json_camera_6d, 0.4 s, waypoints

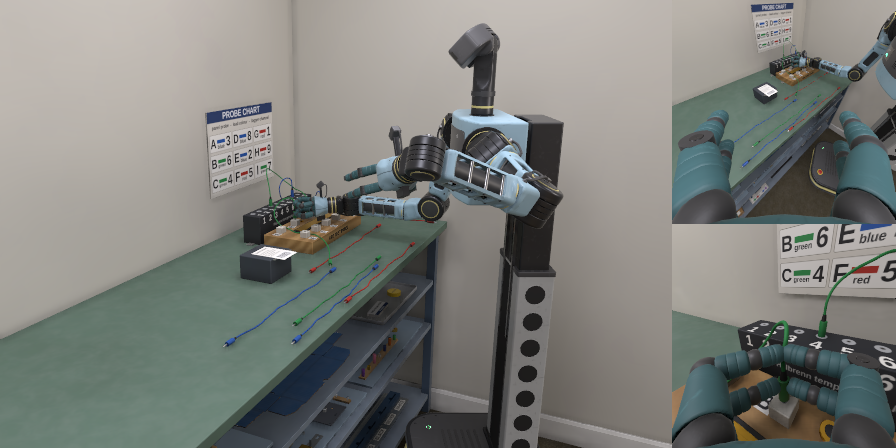R -163 -56 2235, -100 7 -6, -8 -28 96, 0, tips 19 -6 107, 19 6 108, -19 10 107, -19 -10 108. L 92 -85 1326, -31 14 94, 94 -9 32, 112, tips 19 66 131, 19 -66 131, -19 -66 131, -19 66 131. Base. Camera 685, 0 -96 -28
{"right": {"position": [-0.163, -0.056, 2.235], "rotation": [-0.055, -0.956, -0.288, -0.075, -0.283, 0.956], "gripper": 0.000, "thumb": [0.019, -0.006, 0.107], "index": [0.019, 0.006, 0.108], "middle": [-0.019, 0.010, 0.107], "ring": [-0.019, -0.010, 0.108]}, "left": {"position": [0.092, -0.085, 1.326], "rotation": [-0.132, -0.985, 0.107, 0.942, -0.091, 0.322], "gripper": 0.112, "thumb": [0.019, 0.066, 0.131], "index": [0.019, -0.066, 0.131], "middle": [-0.019, -0.066, 0.131], "ring": [-0.019, 0.066, 0.131]}, "base": [0.000, 0.000, 0.000]}

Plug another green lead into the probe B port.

{"right": {"position": [-0.162, -0.044, 2.238], "rotation": [-0.058, -0.956, -0.287, -0.075, -0.282, 0.956], "gripper": 0.000, "thumb": [0.019, 0.004, 0.100], "index": [0.019, -0.008, 0.096], "middle": [-0.019, -0.005, 0.095], "ring": [-0.019, 0.004, 0.096]}, "left": {"position": [0.092, -0.086, 1.327], "rotation": [-0.133, -0.985, 0.108, 0.942, -0.092, 0.322], "gripper": 0.112, "thumb": [0.019, 0.066, 0.131], "index": [0.019, -0.066, 0.131], "middle": [-0.019, -0.066, 0.131], "ring": [-0.019, 0.066, 0.131]}, "base": [0.000, 0.000, 0.000]}
